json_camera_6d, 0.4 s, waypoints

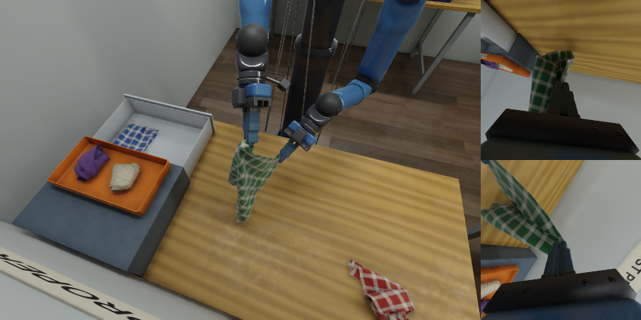R 26 -54 579, -1 99 15, 51 13 -85, 2. L 132 -5 780, -63 74 24, 70 67 -25, 2. Base. Camera 885, -4 -54 -84
{"right": {"position": [0.026, -0.054, 0.579], "rotation": [0.861, -0.070, 0.504, 0.509, 0.132, -0.851], "gripper": 0.002}, "left": {"position": [0.132, -0.005, 0.780], "rotation": [0.348, -0.013, 0.937, 0.696, 0.674, -0.249], "gripper": 0.002}, "base": [0.000, 0.000, 0.000]}

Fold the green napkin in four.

{"right": {"position": [0.019, -0.052, 0.581], "rotation": [0.698, -0.115, 0.707, 0.716, 0.110, -0.689], "gripper": 0.003}, "left": {"position": [0.139, -0.029, 0.776], "rotation": [0.390, -0.077, 0.918, 0.648, 0.731, -0.214], "gripper": 0.003}, "base": [0.000, 0.000, 0.001]}
